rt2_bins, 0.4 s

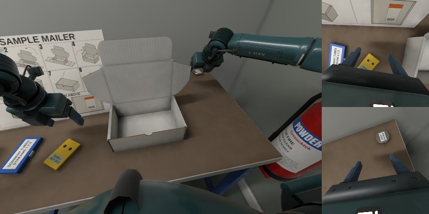R 634 -305 884, 58 -6 -81, -10 -100 1, 82. L 426 219 882, 27 -3 -96, -15 -99 -1, 81. Base. Head -11 45. Camera 110 -17 1207, 70 -14 -70, -20 -98 0

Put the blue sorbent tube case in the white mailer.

0 128 128 128 128 128 128 66 102 196 129 132 159 123 68 128 128 128 128 128
